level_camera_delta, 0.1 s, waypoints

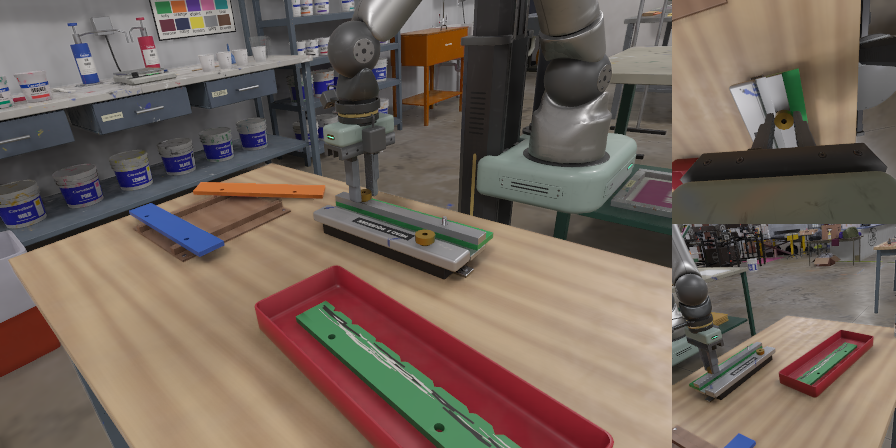R 22 276 673, 0 100 0, 80 0 60, 26. Base. Camera 341, -4 44 90, 100 9 0

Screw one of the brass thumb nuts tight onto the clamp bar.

R500500500500611500474 B500500500
